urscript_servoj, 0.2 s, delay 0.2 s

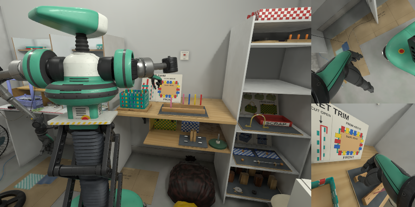R joints 99 56 -102 93 42 -82 102, 606 -382 988, 19 -11 -98, 53 -82 20, 7, tips 15 31 125, 16 62 125, 6 44 74, -10 40 66, -22 39 59. L joints 59 83 -126 113 -159 30 -105, 146 365 639, -50 1 -87, -87 0 50, 96, tips 15 12 123, 21 -106 124, 4 -106 125, -13 -107 122, -28 -104 102. Torso joints 280. Base. Camera -808 -331 1281, 95 -3 -30, -3 -100 0
servoj([1.7211, 0.9836, -1.7789, 1.6150, 0.7369, -1.4284, 1.7820]) # right
rq_move(237) # right
set_thumb([0.015, 0.031, 0.125]) # right
set_index([0.016, 0.062, 0.125]) # right
set_middle([0.006, 0.044, 0.074]) # right
set_ring([-0.010, 0.040, 0.066]) # right
set_little([-0.022, 0.039, 0.059]) # right
servoj([1.0231, 1.4516, -2.2059, 1.9751, -2.7719, 0.5279, -1.8347]) # left
rq_move(0) # left
set_thumb([0.015, 0.012, 0.123]) # left
set_index([0.021, -0.106, 0.124]) # left
set_middle([0.004, -0.106, 0.125]) # left
set_ring([-0.013, -0.107, 0.122]) # left
set_little([-0.028, -0.104, 0.102]) # left
set_torso([0.280])
set_base([0.000, 0.000, 0.0000])

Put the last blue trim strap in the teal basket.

servoj([1.7289, 1.1860, -1.7670, 1.5532, 0.7874, -1.1763, 1.2780]) # right
rq_move(238) # right
set_index([0.016, 0.061, 0.125]) # right
set_middle([0.007, 0.044, 0.075]) # right
set_little([-0.021, 0.039, 0.059]) # right
